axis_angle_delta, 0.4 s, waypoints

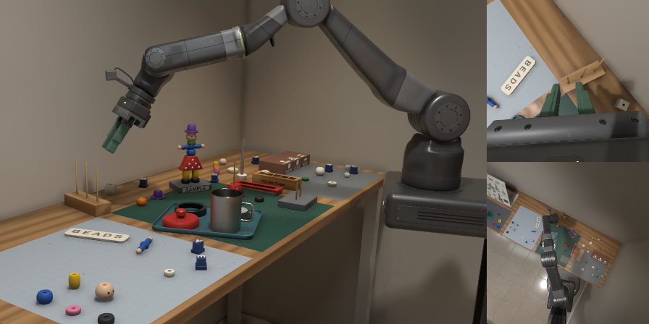R 824 248 163, 42 35 -84, 64 -77 0, 24. Base. Camera 238 1518 458, 20 -95 -23, -98 -21 4

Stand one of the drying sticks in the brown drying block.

position: 1.6 1.4 -5.6
